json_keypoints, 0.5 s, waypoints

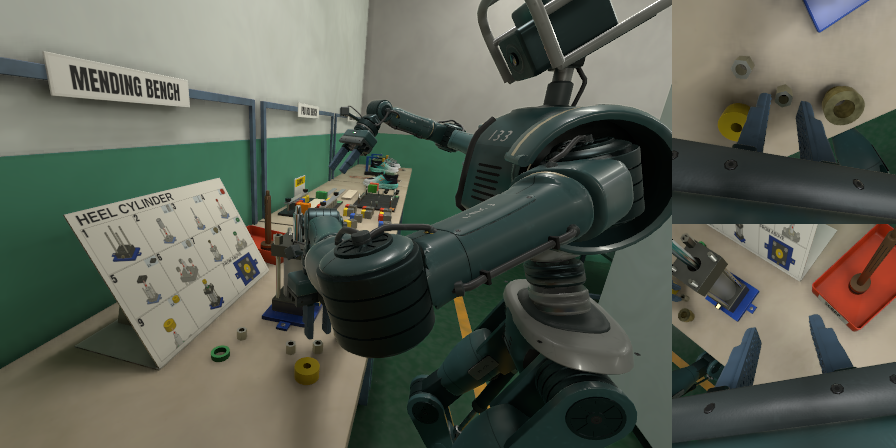R 468 -241 309, 45 45 -77, 71 -71 0, 49. L 399 159 50, 0 1 -100, -72 -70 0, 27. Base. Camera 255 674 430, 22 -93 -30, -97 -24 5
{"right": {"points": [414.3, -294.8, 401.6, 443.4, -216.2, 309.0, 492.4, -265.1, 308.9]}, "left": {"points": [398.8, 158.3, 170.1, 381.7, 142.7, 50.0, 415.5, 175.4, 50.2]}, "base": [0.0, 0.0, 0.000]}

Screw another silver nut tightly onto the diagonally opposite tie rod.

{"right": {"points": [414.7, -294.9, 401.6, 443.8, -216.4, 308.9, 492.8, -265.2, 308.8]}, "left": {"points": [397.5, 158.7, 135.7, 381.3, 142.7, 15.5, 414.8, 175.7, 15.8]}, "base": [0.3, 0.1, 0.000]}
